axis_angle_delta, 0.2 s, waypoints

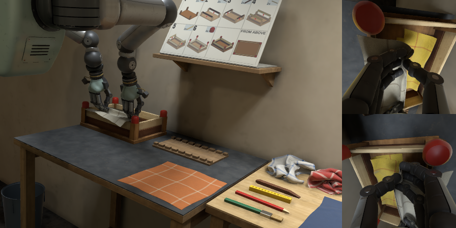R 632 -64 101, 31 -5 -95, -94 15 -31, 3, tips 0 -5 141, 23 10 144, 0 16 145, -23 -5 144. L 648 124 98, 30 -4 -95, 94 -15 30, 1, tips 0 16 143, 23 4 144, 0 -2 146, -23 4 144. Base. Camera -612 -873 480, 86 44 -24, 48 -88 9

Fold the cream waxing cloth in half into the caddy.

right position: 0.7 -0.1 -0.7; rotation: -0.08 -0.84 -0.54 0.1; gripper: 0.0; thumb: 0.0 0.2 -0.1; index: 0.0 0.1 0.0; middle: 0.0 -0.2 0.0; ring: 0.0 -0.2 0.0
left position: 0.7 -0.1 -0.7; rotation: 0.00 0.77 0.63 0.1; gripper: 0.0; thumb: 0.0 -0.8 -0.3; index: 0.0 0.1 -0.1; middle: 0.0 0.6 -0.2; ring: 0.0 0.1 0.0
base: 0.0 0.0 0.0
